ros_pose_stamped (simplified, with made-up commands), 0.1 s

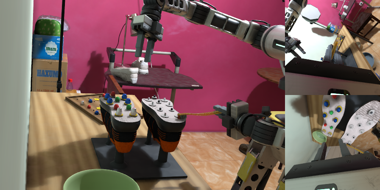R 604 -31 1136, 18 43 -88, -79 -47 -39, 40. L 360 82 995, 21 -98 -5, -20 1 -98, 7. Base. Camera 920 1096 1350, -27 -92 -28, -96 24 12
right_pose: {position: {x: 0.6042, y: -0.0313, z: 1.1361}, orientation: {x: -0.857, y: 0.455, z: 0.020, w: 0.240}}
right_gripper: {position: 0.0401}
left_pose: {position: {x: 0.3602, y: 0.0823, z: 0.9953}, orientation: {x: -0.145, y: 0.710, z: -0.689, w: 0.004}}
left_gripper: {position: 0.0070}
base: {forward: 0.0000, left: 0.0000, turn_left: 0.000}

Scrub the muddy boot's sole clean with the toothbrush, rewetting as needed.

right_pose: {position: {x: 0.6044, y: -0.0313, z: 1.1359}, orientation: {x: -0.857, y: 0.455, z: 0.020, w: 0.240}}
left_pose: {position: {x: 0.3935, y: 0.0836, z: 0.9924}, orientation: {x: -0.149, y: 0.713, z: -0.686, w: 0.001}}
left_gripper: {position: 0.0001}
base: {forward: 0.0002, left: 0.0000, turn_left: 0.000}
